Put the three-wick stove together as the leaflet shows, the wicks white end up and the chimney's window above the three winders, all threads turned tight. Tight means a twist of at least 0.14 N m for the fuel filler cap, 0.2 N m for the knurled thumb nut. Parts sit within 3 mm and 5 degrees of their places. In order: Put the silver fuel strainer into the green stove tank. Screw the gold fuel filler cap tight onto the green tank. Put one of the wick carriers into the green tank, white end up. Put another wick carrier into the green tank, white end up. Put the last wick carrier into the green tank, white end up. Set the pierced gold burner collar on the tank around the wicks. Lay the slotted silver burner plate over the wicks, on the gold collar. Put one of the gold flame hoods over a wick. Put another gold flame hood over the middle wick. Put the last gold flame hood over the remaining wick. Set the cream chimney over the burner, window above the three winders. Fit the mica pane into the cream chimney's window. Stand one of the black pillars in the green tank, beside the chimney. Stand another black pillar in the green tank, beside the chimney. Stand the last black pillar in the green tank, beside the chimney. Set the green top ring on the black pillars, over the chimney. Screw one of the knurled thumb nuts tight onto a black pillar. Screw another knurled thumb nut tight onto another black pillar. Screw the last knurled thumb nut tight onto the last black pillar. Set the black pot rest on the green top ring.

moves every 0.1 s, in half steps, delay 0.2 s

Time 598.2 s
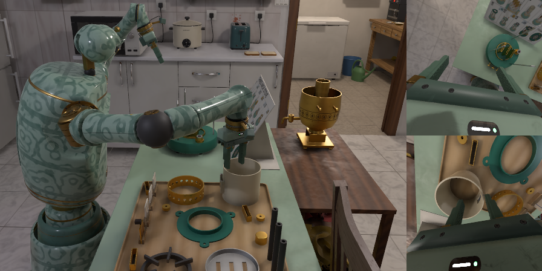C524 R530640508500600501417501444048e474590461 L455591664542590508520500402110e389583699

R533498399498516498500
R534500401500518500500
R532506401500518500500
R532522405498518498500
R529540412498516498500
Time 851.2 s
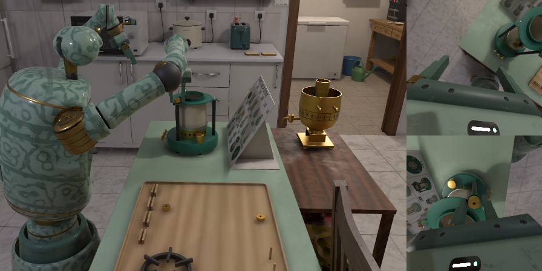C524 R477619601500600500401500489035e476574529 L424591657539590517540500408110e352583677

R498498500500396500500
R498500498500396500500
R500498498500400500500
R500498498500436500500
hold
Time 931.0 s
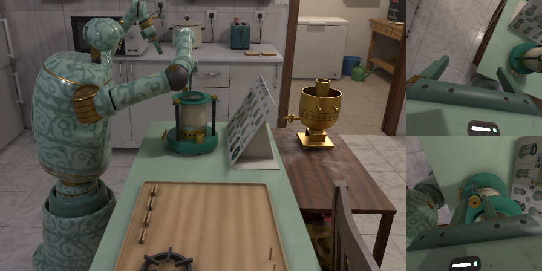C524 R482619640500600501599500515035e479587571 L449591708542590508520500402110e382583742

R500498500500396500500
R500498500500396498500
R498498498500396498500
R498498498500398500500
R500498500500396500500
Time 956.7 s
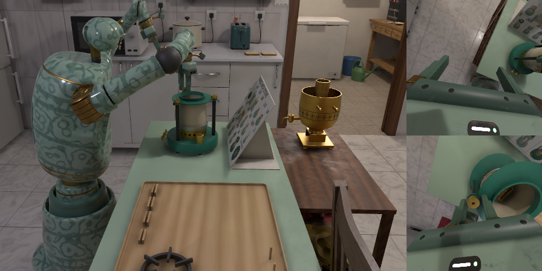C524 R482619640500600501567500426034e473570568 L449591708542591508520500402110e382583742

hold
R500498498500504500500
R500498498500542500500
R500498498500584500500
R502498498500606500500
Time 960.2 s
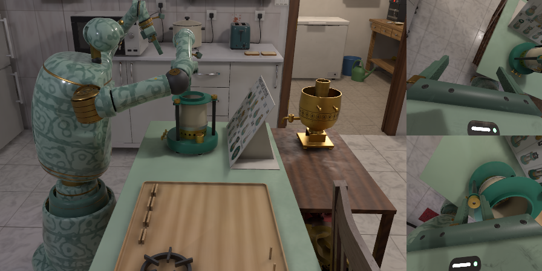C524 R482619640500600500579500439026e479591572 L449591708542590508520500402110e382583742

hold
hold
R500500498500498500511
hold
hold
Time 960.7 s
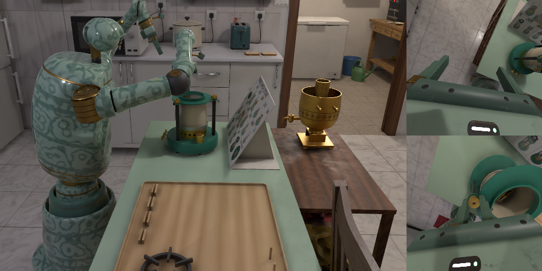C524 R482619640500600500571500430024e479592572 L449591708542590508520500402110e382583742

R498498500
R498498500500494500500
R498498500500460500500
R500500500500420500500
R500498498500402500500
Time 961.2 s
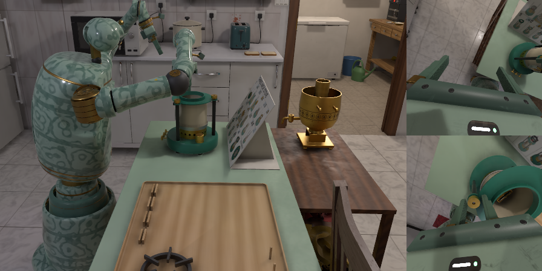C524 R482620640500600500573500431035e479591572 L449591708542590508520500402110e382583742

R498498498500402500500
R498498500500436500500
hold
hold
hold
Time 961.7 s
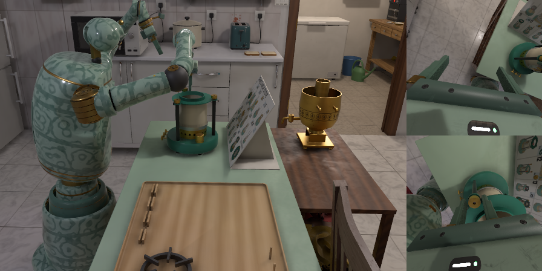C524 R482620640500600500600500500035e479587571 L449591708542590508520500402110e382583742

R500498498500500500466
hold
hold
hold
R498500500500520500500
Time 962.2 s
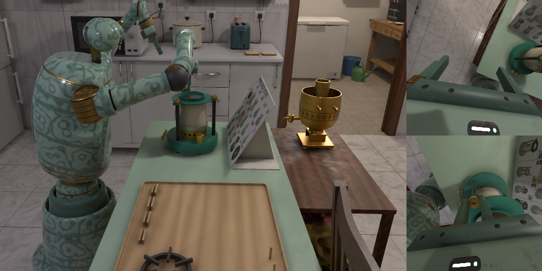C524 R482620640499600500600501502024e479587571 L449591708542591508520500402110e382583742

R498500500500560500500
R498500498500572500500e503518508
R498500498500546500500
hold
hold
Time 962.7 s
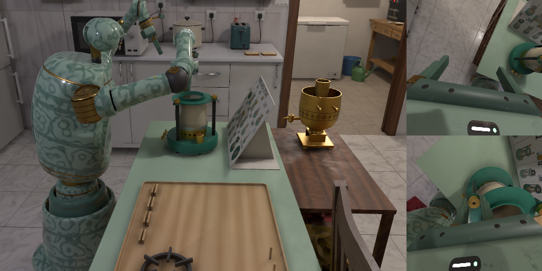C524 R482620640500600500594500466025e479589571 L449591708542591508520500402110e382583742

hold
hold
R500500500500502500510
R500500500500502500509
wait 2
R498498498
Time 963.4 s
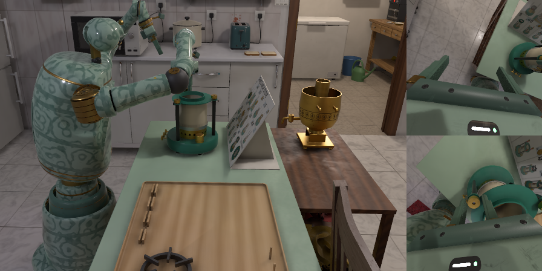C524 R482620640500600500593500463035e479590572 L449591708542591508520500402110e382583742

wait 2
R500486500
R500470498
R501456492
R504450481
R512456450500502500500
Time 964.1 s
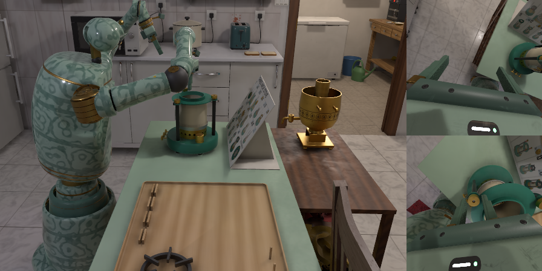C524 R482617640500600500593501463034e478587572 L449591708542591508520500402110e382583742

R521472417500504500500
R525492398500504500500
R525510396500504500500
R525522398
R525526396498502500500
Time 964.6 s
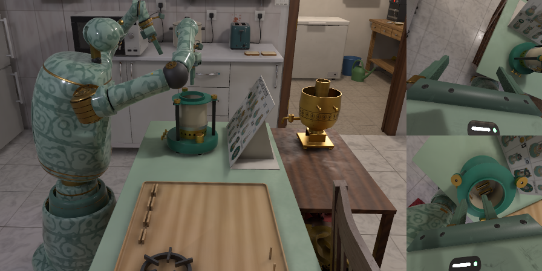C524 R486608624500600501592500461034e480582557 L449591708542590508520500402110e382583742

R523526396498504500500
R519526395
R517526395498504500500
R515526395
R512526394498502500500
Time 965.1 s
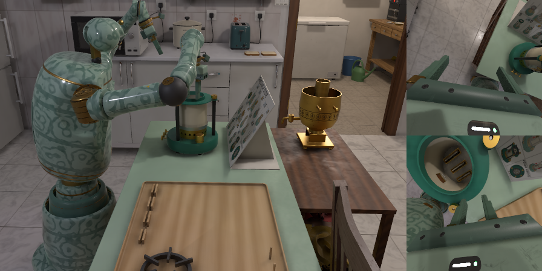C524 R493615596501600501591500459034e479588530 L449591708542590508520500402110e382583742

R510526394500504502500
R508524394
R506524394498502500500
R504524393498504500500
R502524395498504500500
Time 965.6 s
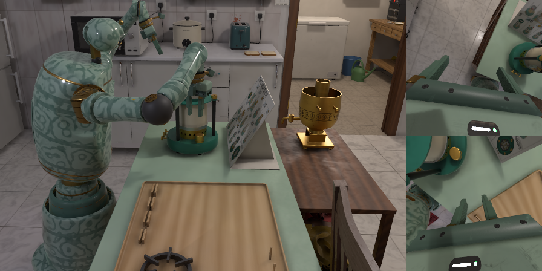C524 R496622567500600502590501456034e469594505 L449591708542590508520500402110e382583742

R500524393
R498524393498502500500
R494522394498504500500
R493522396498504498500
R491524396500504498500
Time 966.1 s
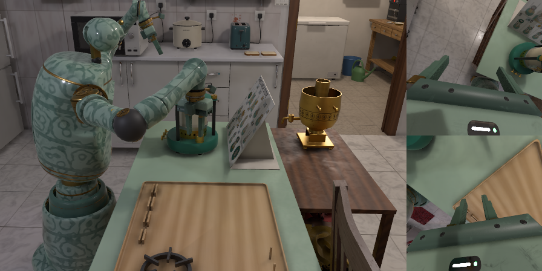C524 R497629538500600501589500453034e452598486 L449591708542590508520500402110e382583742

R488524395500504500500
R486524395498504500500
R486524395
R484524395498502500500
R480522396498504500500
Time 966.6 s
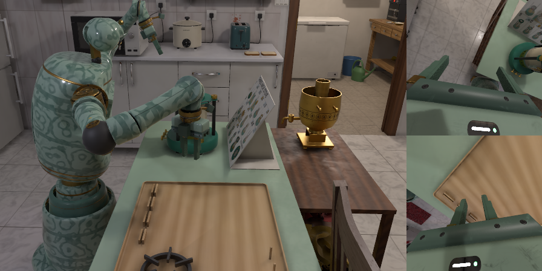C524 R494635510501600501587500450034e433603476 L449591708542590508520500402110e382583742

R478522396
R477524398498504500500
R475524398
R471524399500504500500e461510493
R469524401e467510496
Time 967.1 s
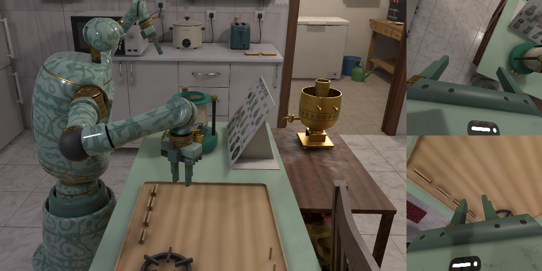C524 R489642481500600501585500448034e419606472 L449591708542590508520500402110e382583742

R469524401498504498500e473506497
R467524401e481504496
R467526401498502500500
R466534406500504500500
R469542413
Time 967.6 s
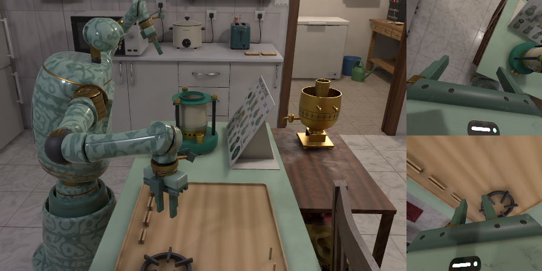C524 R481649454501600501584500445034e411607471 L449591708542591508520500402110e382583742

R479546434498502500500
R489544461
R496526482498502498500
R499508496498502498500
R500500500
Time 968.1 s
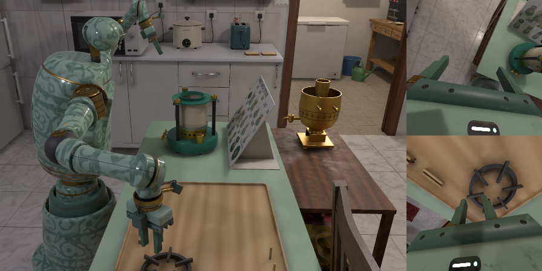C524 R474660434500600502583501444034e411608471 L449591708542590508520500402110e382583742

hold
R500500500500500500524
R500508500
R498518500
R500522500
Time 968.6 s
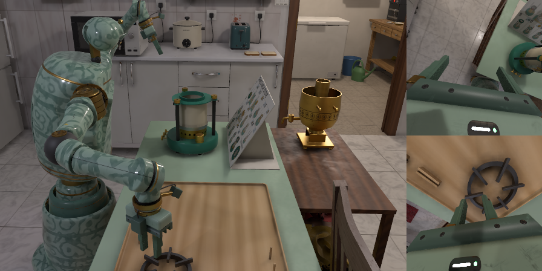C524 R473662434501600501582499443048e411608471 L449591708542590508520500402110e382583742

R500524502
R500524500
R498524500e500512498
R498514500
hold
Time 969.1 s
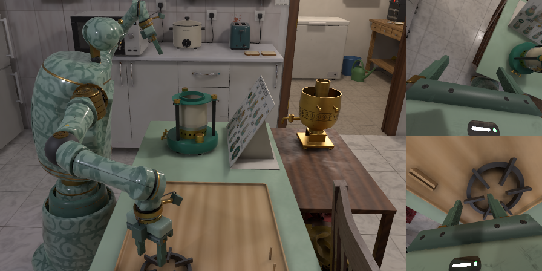C524 R474668434501600501582500443058e411609471 L449591708542590508520500402110e382583742

R500498500
hold
hold
hold
hold
R500498502
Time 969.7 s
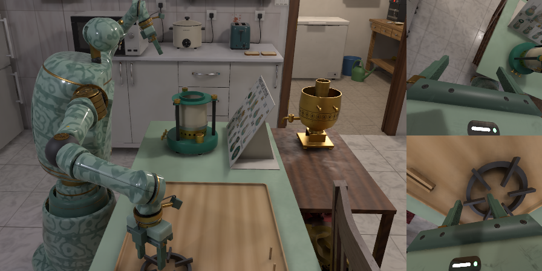C524 R473670434501600501582500443058e411610471 L449591708542590508520500402110e382583742

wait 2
R498500500
hold
R500500500500500500460
R500500500500500500460
R498498500500500500460
R498498500500500500490
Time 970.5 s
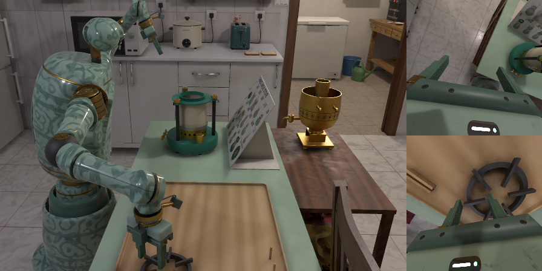C524 R474670434501600501582500443047e411610471 L449591708542590508520500402110e382583742

R500498500500500500490
R500498500500500500490
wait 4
R500484502
R505466509500498500500
R521452534498492500500
R536444560498488498500
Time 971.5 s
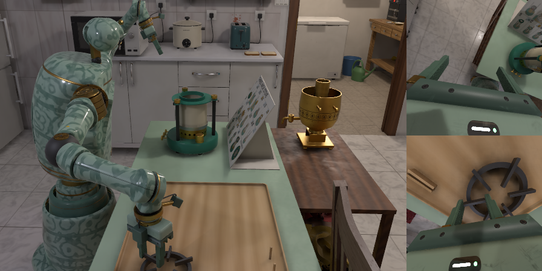C524 R474668434501600501582500443048e411610471 L449591708542591508520500402110e382583742

R547448579500486498500
R552454588500484498500
R556460590500484500500
R554462592500486500500
R553462596500486498500
